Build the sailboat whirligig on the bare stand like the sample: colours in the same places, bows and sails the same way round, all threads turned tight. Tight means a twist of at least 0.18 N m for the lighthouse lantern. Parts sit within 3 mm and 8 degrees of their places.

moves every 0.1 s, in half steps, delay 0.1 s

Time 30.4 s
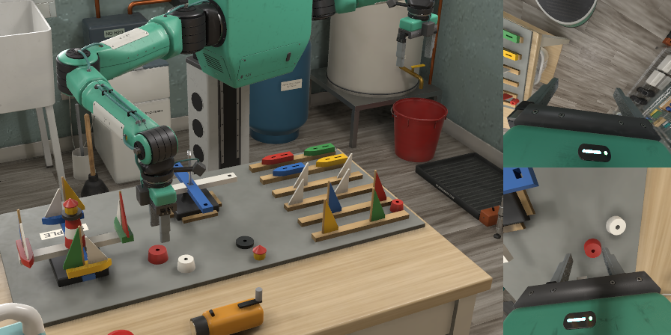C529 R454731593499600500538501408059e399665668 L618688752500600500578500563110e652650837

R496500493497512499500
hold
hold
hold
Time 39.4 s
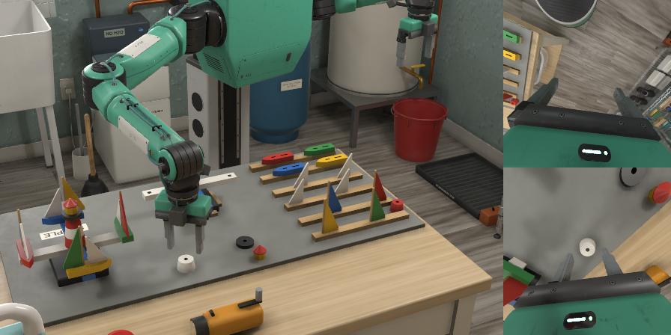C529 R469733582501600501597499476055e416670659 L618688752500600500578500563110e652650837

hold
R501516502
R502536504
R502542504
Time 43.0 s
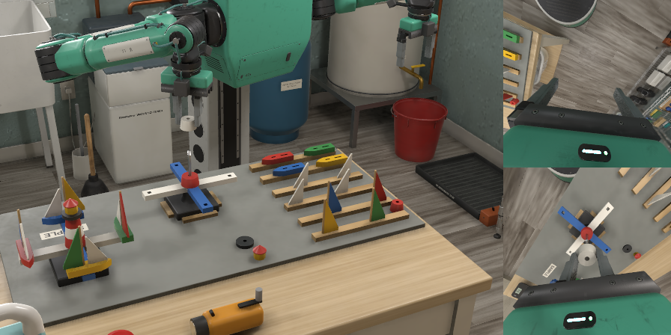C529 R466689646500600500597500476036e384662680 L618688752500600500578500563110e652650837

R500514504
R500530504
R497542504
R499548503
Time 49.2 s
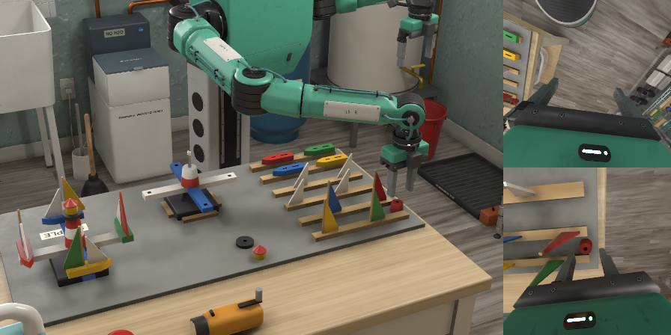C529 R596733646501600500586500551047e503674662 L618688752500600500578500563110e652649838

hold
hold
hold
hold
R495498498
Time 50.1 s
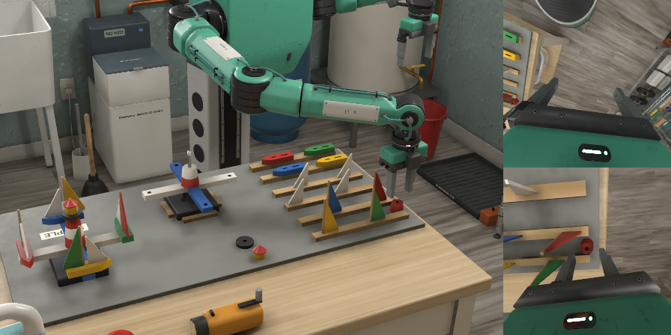C529 R595733645500600500585500552047e502673662 L618688752500600500578500563110e652649838

hold
R496518502
R495536503502502499500
R496544502
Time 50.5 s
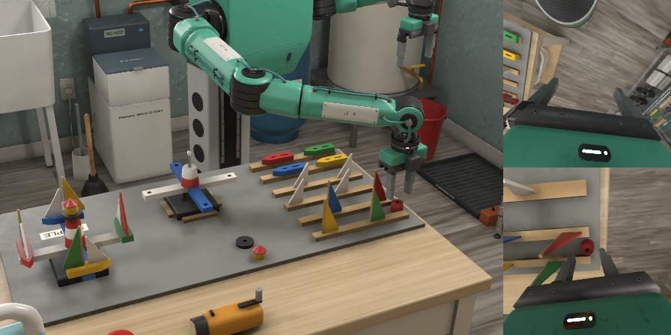C529 R595736645501600500585499552047e502673662 L618688752500600500578500563110e652649838

R497538499
R496524502
R496508502
hold
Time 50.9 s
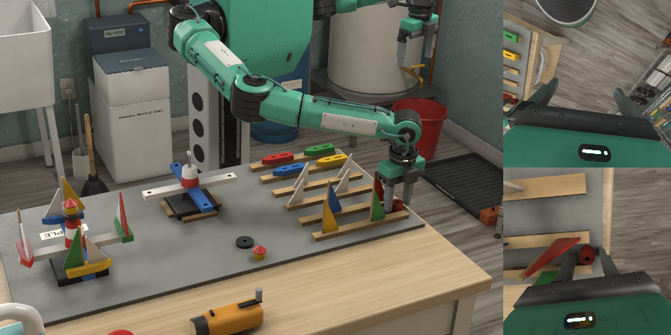C529 R595743645501600501586499551047e502678663 L618688752500600500578500563110e652649838

R496498500500500500460
R496498500500500500460
R498498501500500500460
R498498501500500500490
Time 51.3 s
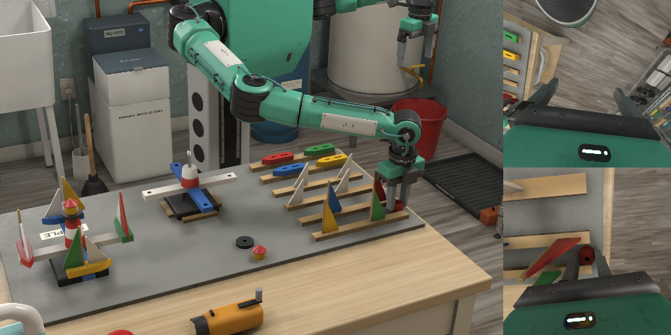C529 R595743645501600501586499551030e502678663 L618688752500600500578500563110e652649838

R498494501500500500490
R496474500500500500490
R496448502
R498420501e501458497
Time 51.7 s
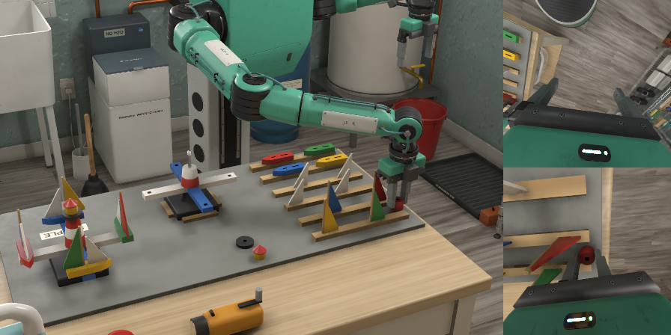C529 R595741645500600501586499551030e502677662 L618688752500600500578500563110e652649838

R494402501e500446496
R479392500
R460398502
R432418501
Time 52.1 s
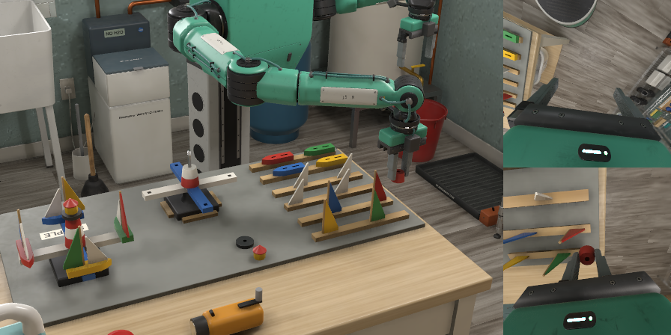C529 R592718645501600500586499551030e500667660 L618688752500600500578500563110e652649838

R409440500
R395462500
R389476502e399494473
R387484503e397494479
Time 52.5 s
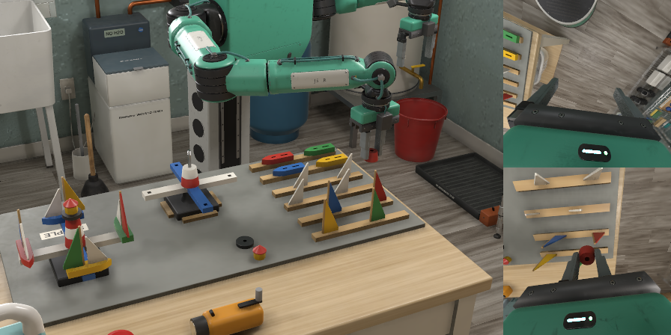C529 R573707646501600500586499551030e482661654 L618688752500600500578500563110e652649838

R386484501e394496485
R387482503e395500491
R387484503e396502498
R386484501e397500504
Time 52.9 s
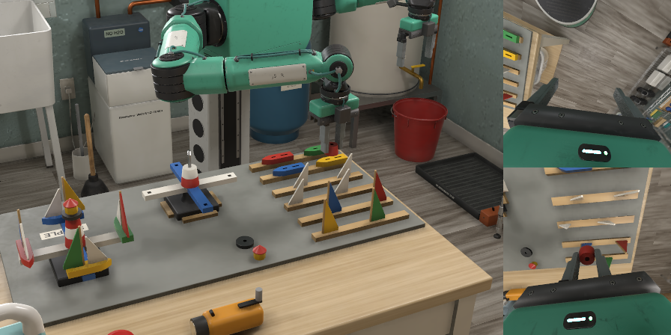C529 R551704646501600500586499551030e458660650 L618688752500600500578500563110e652649838

R386484501e398498510
R387482503e399496516
R387482503
R387484503
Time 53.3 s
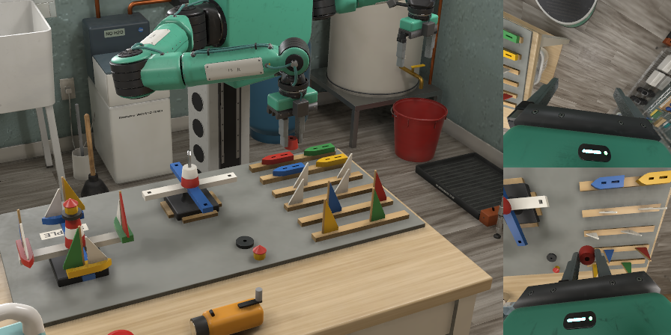C529 R524700646501600500586499551030e435659652 L618688752500600500578500563110e652649838

R387482503
R387482503
R387482503
R389482502
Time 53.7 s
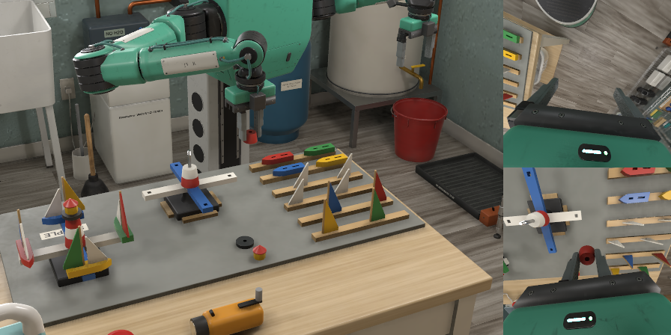C529 R500696646501600500586499551030e412660660 L618688752500600500578500563110e652649838

R390482503
R392482502
R397484504
R420486503
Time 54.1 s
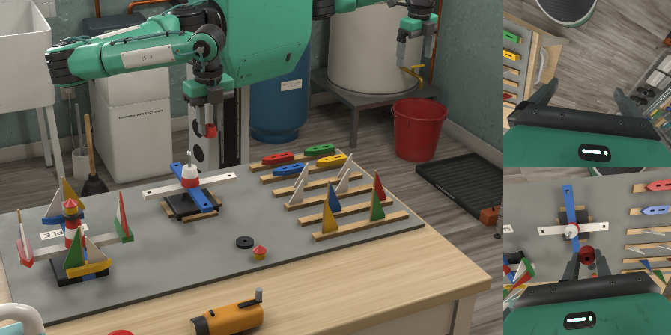C529 R476693646501600500586499551030e392662673 L618688752500600500578500563110e652649838

R449490503
R476494502
R491498500
hold
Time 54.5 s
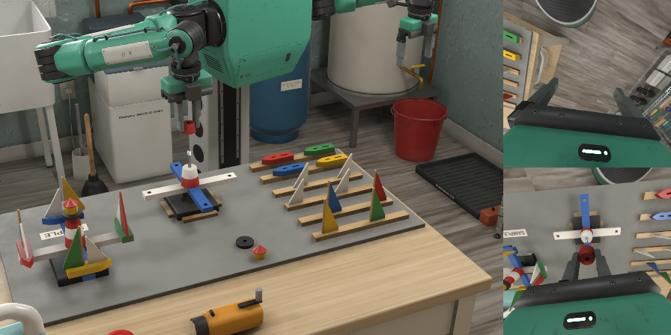C529 R466691646500600500586500552030e384663681 L618688752500600500578500563110e652649837

R499498503
hold
hold
hold
hold
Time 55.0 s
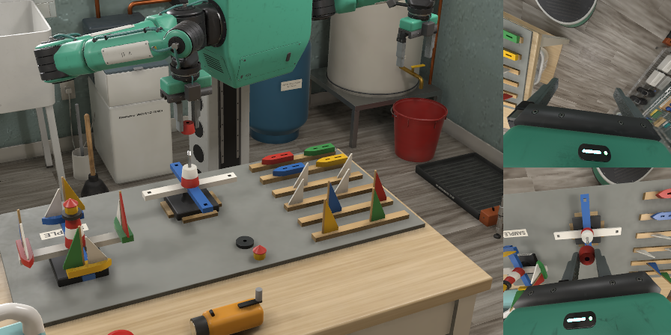C529 R466691646500600500586500551030e383663681 L618688752500600500578500563110e652649837

R502498504
R503498505
hold
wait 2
R499520503
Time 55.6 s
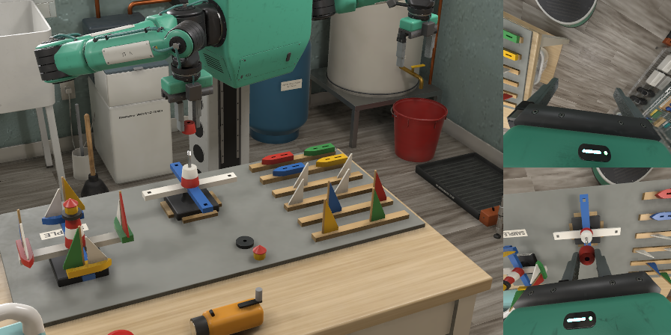C529 R466691647500600500586500551030e384663681 L618688752500600500578500563110e652649837

R497542504
R497548504
R499542503497500499500
R499530503
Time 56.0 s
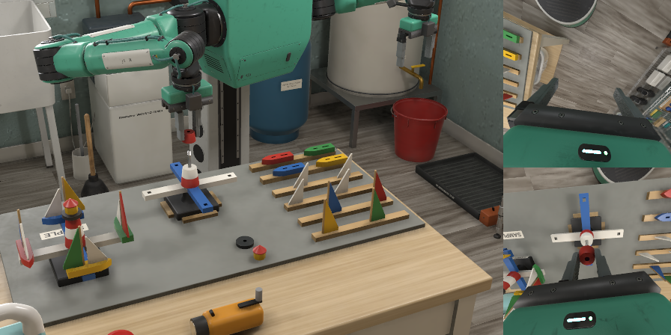C529 R466697647500600501586500551030e382664682 L618688752500600500578500563110e652649837

R499518503
R499512503
R499510503
R499506503
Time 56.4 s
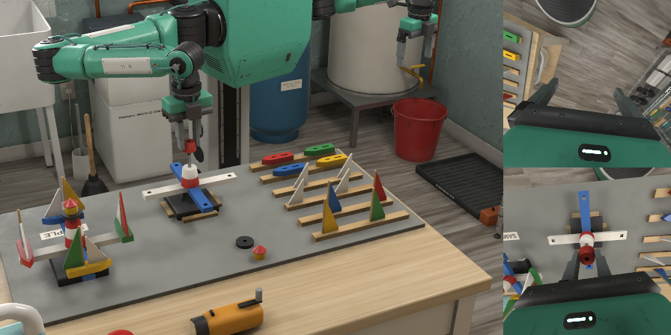C529 R466704647501600499586500551030e381664684 L618688752500600500578500563110e652649837

hold
hold
hold
R499518503
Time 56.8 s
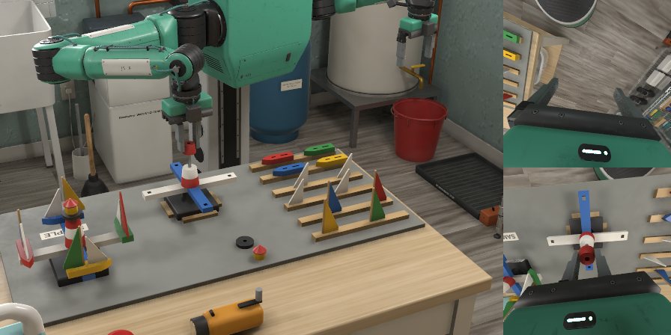C529 R466705647501600499586500551030e381664684 L618688752500600500578500563110e652649837

R499538503
R498544501
R499540503
R499524503
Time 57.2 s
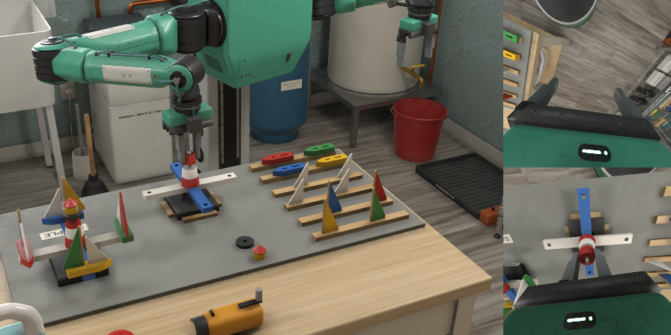C529 R466713647501600500586500551030e381664684 L618688752500600500578500563110e652649837

R499508503500500500514
hold
hold
hold
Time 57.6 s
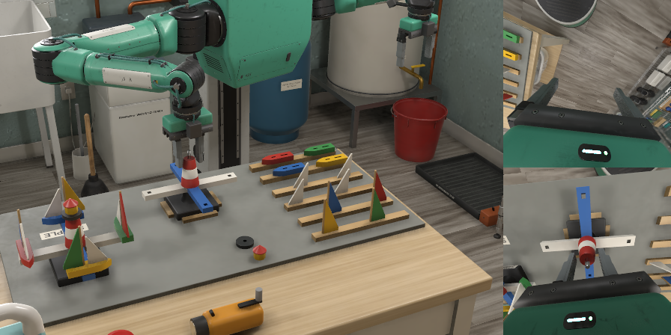C529 R466715647501600500586500551044e380665685 L618688752500600500578500563110e652649837

R501496502
R501480502
R501462502
R501442502
R502434499500498500500
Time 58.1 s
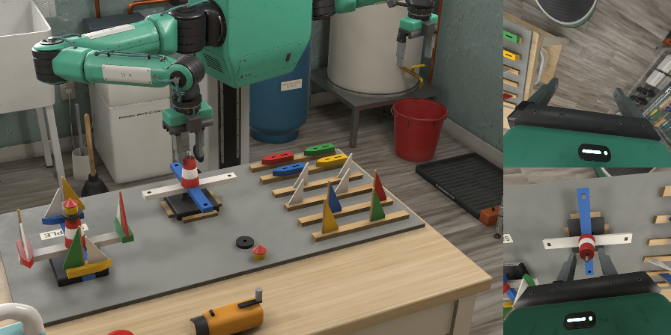C529 R466710647501600500586500551044e381664684 L618688752500600500578500563110e652649837

R512454489500492500500
R523484476500484500514
R537518459500476500500e540498460
R546542447500470500500e548496455 Le499496498
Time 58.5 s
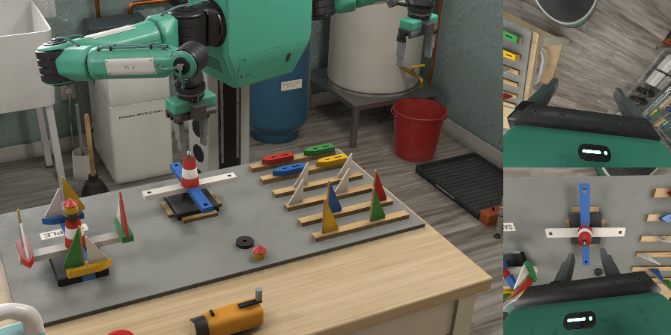C529 R470703642501600500581499559057e384664680 L618688752500600500578500563110e652649837

R553554439500466500500
R556554435498464501500
R556556435498462501500
R556556435499462498500
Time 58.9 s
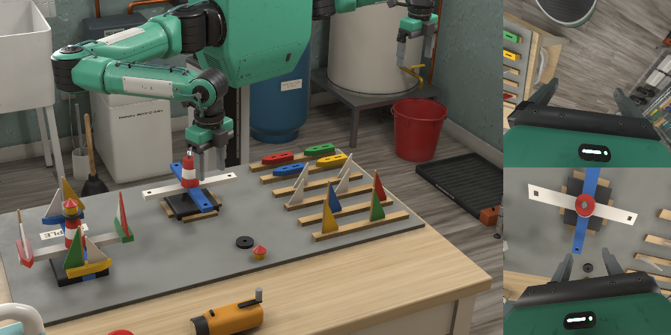C529 R482715629500600501563499577058e396664670 L618688752500600500578500563110e652649838

R556556435499464498500
R555556438497464499500
R553554439497464499500
R547548444497468499500
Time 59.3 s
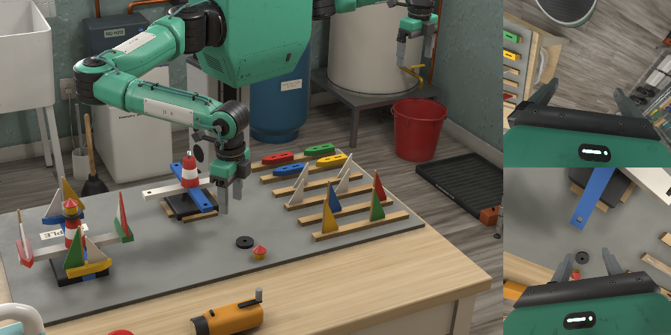C529 R494727614501600501539499592058e410668661 L618688752500600500578500563110e652649838

R537534459497476499500e555510479
R524522473497484499500e540504485 Le502506495
R509510488
R501502497500498500500
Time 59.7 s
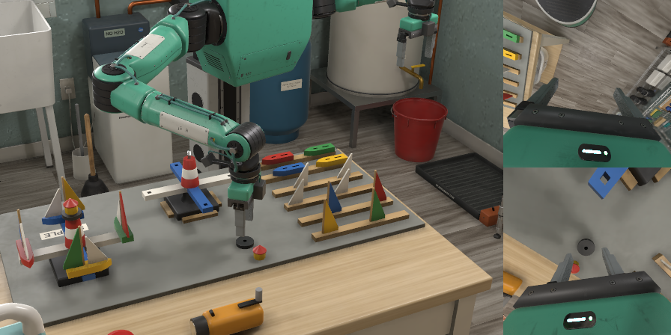C529 R501734606501600501525499597058e422670656 L618688752500600500578500563110e652649838

hold
hold
R501516502
R501536502498500501500
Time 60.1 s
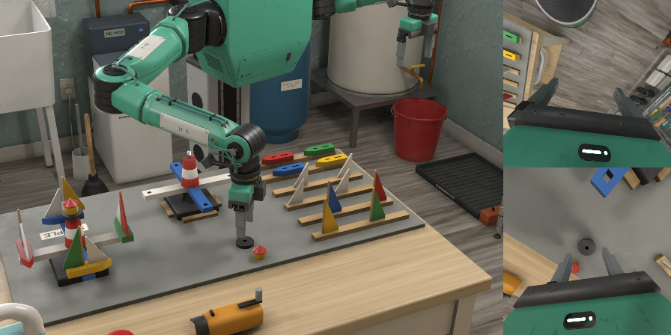C529 R501735606501600501524499597058e422670656 L618688752500600500578500563110e652649838

R499542503
R498536501
R499522503
R499508503
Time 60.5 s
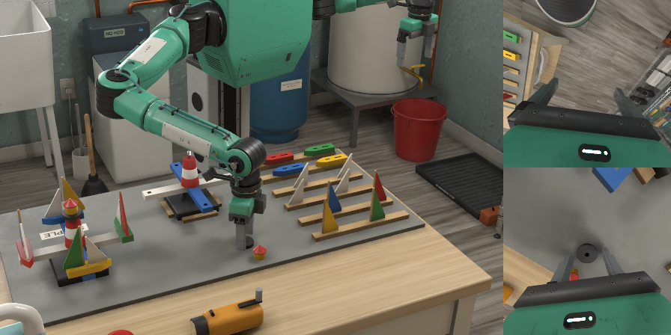C529 R501744606500600500524500597058e423673656 L618688752500600500578500563110e652649837

hold
hold
R499498503500500500460
R499498503500500500460
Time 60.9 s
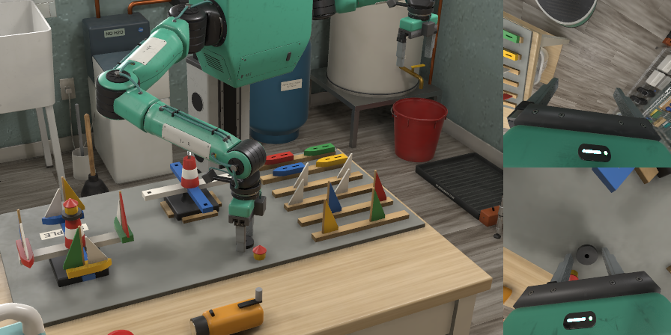C529 R501744606500600500524500597058e423674656 L618688752500600500578500563110e652649837

R499498503500500500460
R499498503500500500460
R499494503
R501476502
R497454504
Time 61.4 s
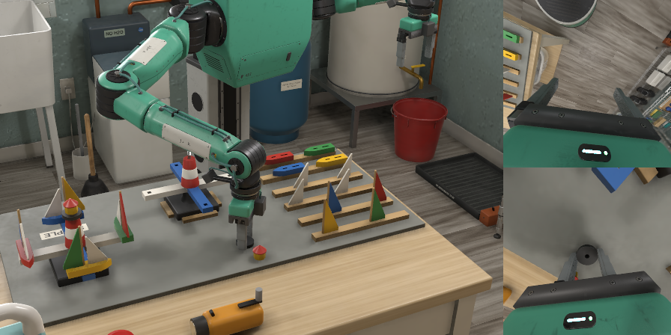C529 R501744606500600500524500597040e423674656 L618688752500600500578500563110e652649837

R488430516
R475416530500496500500e467470511
R460418547500494500500e449470519
R451426561500494500500e438472525
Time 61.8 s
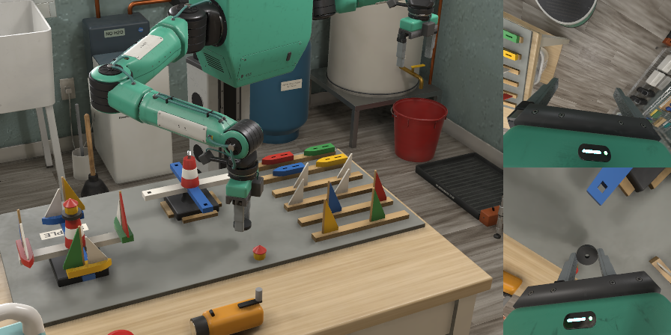C529 R499731609500600500523500597040e418669658 L618688752500600500578500563110e652649838

R447432566500492500500
R447430566503492501500
R445432567503492501500
R445432567503492501500
